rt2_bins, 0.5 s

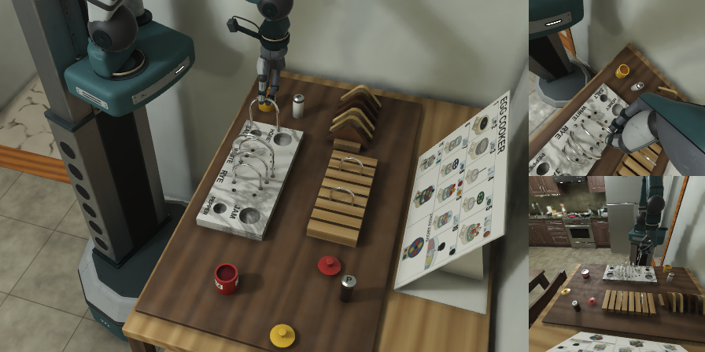R 437 89 222, 17 -58 -80, -22 77 -60, 0, tips 15 38 124, 21 53 126, 4 53 125. Base. Camera 1046 -739 1066, -40 55 -73, 81 59 0

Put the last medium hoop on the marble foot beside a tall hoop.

0 126 127 66 129 127 125 254 128 128 128 128 128 128 128 128 128 128 128 128
